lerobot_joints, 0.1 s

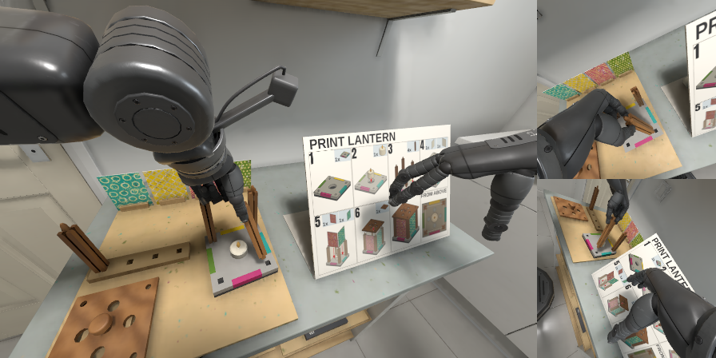R joints 134 85 -71 118 120 -93 0, 356 -319 206, 0 0 -100, 71 71 0, 96, tips 15 -12 123, 21 106 124, 4 106 125, -13 107 122, -28 104 102. L joints 144 23 -95 110 102 -79 105, 437 -20 170, -16 -28 -95, -96 -19 22, 3, tips 17 -35 124, 16 -62 125, 6 -45 63, -10 -43 56, -22 -41 51. Torso joints 131. Base. Head -10 21. Camera 214 -19 397, 80 -17 -58, -18 -98 4
{"right_j1.pos": 133.7, "right_j2.pos": 85.1, "right_j3.pos": -70.9, "right_j4.pos": 118.1, "right_j5.pos": 120.5, "right_j6.pos": -92.8, "right_j7.pos": -0.3, "right_grip.pos": 100, "right_thumb_x.pos": 15.0, "right_thumb_y.pos": -12.1, "right_thumb_z.pos": 123.1, "right_index_x.pos": 21.1, "right_index_y.pos": 105.7, "right_index_z.pos": 124.2, "right_middle_x.pos": 4.0, "right_middle_y.pos": 106.3, "right_middle_z.pos": 125.3, "right_ring_x.pos": -12.5, "right_ring_y.pos": 106.7, "right_ring_z.pos": 121.6, "right_little_x.pos": -28.1, "right_little_y.pos": 104.4, "right_little_z.pos": 102.2, "left_j1.pos": 144.5, "left_j2.pos": 22.8, "left_j3.pos": -95.2, "left_j4.pos": 109.6, "left_j5.pos": 102.1, "left_j6.pos": -79.5, "left_j7.pos": 104.5, "left_grip.pos": 3, "left_thumb_x.pos": 16.6, "left_thumb_y.pos": -35.3, "left_thumb_z.pos": 123.7, "left_index_x.pos": 16.2, "left_index_y.pos": -61.5, "left_index_z.pos": 124.9, "left_middle_x.pos": 6.4, "left_middle_y.pos": -45.1, "left_middle_z.pos": 62.9, "left_ring_x.pos": -10.1, "left_ring_y.pos": -42.7, "left_ring_z.pos": 55.9, "left_little_x.pos": -21.8, "left_little_y.pos": -41.4, "left_little_z.pos": 50.9, "t1.pos": 130.5, "forward.pos": 0.0, "left.pos": 0.0, "turn_left.pos": 0.0, "pan.pos": -10.4, "tilt.pos": 21.2}

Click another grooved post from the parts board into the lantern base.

{"right_j1.pos": 133.8, "right_j2.pos": 85.0, "right_j3.pos": -70.8, "right_j4.pos": 118.1, "right_j5.pos": 120.5, "right_j6.pos": -92.8, "right_j7.pos": -0.2, "right_grip.pos": 100, "right_thumb_x.pos": 14.9, "right_thumb_y.pos": -12.0, "right_thumb_z.pos": 123.1, "right_index_x.pos": 21.1, "right_index_y.pos": 105.6, "right_index_z.pos": 124.3, "right_middle_x.pos": 3.9, "right_middle_y.pos": 106.3, "right_middle_z.pos": 125.3, "right_ring_x.pos": -12.6, "right_ring_y.pos": 106.7, "right_ring_z.pos": 121.6, "right_little_x.pos": -28.2, "right_little_y.pos": 104.3, "right_little_z.pos": 102.2, "left_j1.pos": 142.9, "left_j2.pos": 21.5, "left_j3.pos": -95.6, "left_j4.pos": 110.1, "left_j5.pos": 100.8, "left_j6.pos": -77.9, "left_j7.pos": 107.1, "left_grip.pos": 0, "left_thumb_x.pos": 22.0, "left_thumb_y.pos": -66.3, "left_thumb_z.pos": 107.8, "left_index_x.pos": 21.5, "left_index_y.pos": -29.9, "left_index_z.pos": 109.0, "left_middle_x.pos": 6.4, "left_middle_y.pos": -45.0, "left_middle_z.pos": 62.9, "left_ring_x.pos": -10.6, "left_ring_y.pos": -43.3, "left_ring_z.pos": 55.9, "left_little_x.pos": -21.6, "left_little_y.pos": -41.8, "left_little_z.pos": 51.0, "t1.pos": 130.5, "forward.pos": 0.1, "left.pos": 0.0, "turn_left.pos": 0.0, "pan.pos": -10.4, "tilt.pos": 21.2}
